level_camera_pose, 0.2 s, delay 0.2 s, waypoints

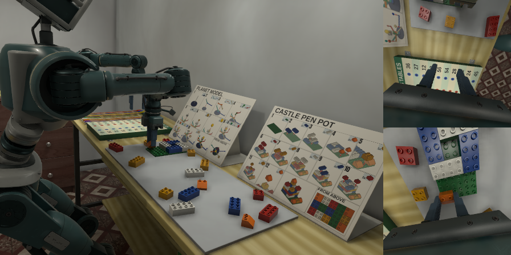R -142 393 1175, -1 100 0, 53 1 -85, 30. L -235 277 1336, 0 100 0, -89 0 -46, 48. Base. Camera 441, 2 26 97, 100 -8 0
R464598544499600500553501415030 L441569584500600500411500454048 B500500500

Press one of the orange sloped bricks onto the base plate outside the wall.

R464599544499600500554500416000
